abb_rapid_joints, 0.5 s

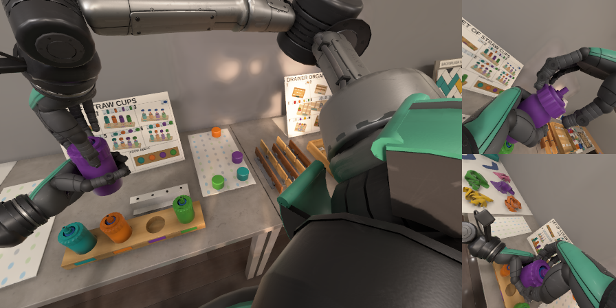R joints 114 44 -92 123 77 -78 74, 412 -43 395, 0 4 -100, 99 17 1, 57, tips 15 10 125, 22 80 125, 4 85 126, -13 79 122, -27 77 109. L joints 39 38 -52 108 117 -30 26, 403 -82 335, -45 -89 -6, -90 45 1, 12, tips 16 -26 123, 22 -59 124, 4 -48 122, -12 -55 121, -28 -69 108. Torso joints 388. Base. Head -44 42. Camera 67 -57 612, 52 -52 -68, -70 -72 1
T_ROB_R: MoveAbsJ [114.0,43.7,-91.8,123.5,76.9,-78.4,73.8], vmax, fine, tool0;
T_ROB_R: g_MoveTo 57.3;
T_ROB_R: Set_thumb [14.5,10.0,124.8];
T_ROB_R: Set_index [21.6,80.1,125.5];
T_ROB_R: Set_middle [3.9,84.5,125.9];
T_ROB_R: Set_ring [-13.2,79.5,121.7];
T_ROB_R: Set_little [-27.4,77.0,109.2];
T_ROB_L: MoveAbsJ [38.8,38.0,-52.0,107.8,116.6,-30.2,26.4], vmax, fine, tool0;
T_ROB_L: g_MoveTo 12.4;
T_ROB_L: Set_thumb [15.7,-26.4,122.6];
T_ROB_L: Set_index [21.5,-59.5,123.8];
T_ROB_L: Set_middle [4.4,-48.2,122.0];
T_ROB_L: Set_ring [-12.3,-54.6,120.9];
T_ROB_L: Set_little [-27.6,-69.0,108.5];
Set_torso [387.6];
Set_base [0.0,0.0,0.0];
Set_head [-44.3,42.5];

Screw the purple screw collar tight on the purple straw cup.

T_ROB_R: MoveAbsJ [101.7,51.8,-83.1,114.6,103.7,-62.3,0.3], vmax, fine, tool0;
T_ROB_R: g_MoveTo 67.6;
T_ROB_R: Set_thumb [14.6,5.5,124.8];
T_ROB_R: Set_index [20.7,87.8,125.5];
T_ROB_R: Set_middle [3.9,88.0,125.8];
T_ROB_R: Set_ring [-12.9,87.6,121.9];
T_ROB_R: Set_little [-27.5,89.7,109.2];
T_ROB_L: MoveAbsJ [42.3,29.8,-48.8,93.5,127.0,-54.4,15.3], vmax, fine, tool0;
T_ROB_L: g_MoveTo 0.0;
T_ROB_L: Set_thumb [17.2,-52.5,115.6];
T_ROB_L: Set_index [20.8,-48.3,120.7];
T_ROB_L: Set_middle [4.0,-46.3,121.2];
T_ROB_L: Set_ring [-11.6,-50.5,119.7];
T_ROB_L: Set_little [-26.8,-68.0,108.4];
Set_torso [389.1];
Set_base [0.1,0.0,0.0];
Set_head [-44.2,42.5];
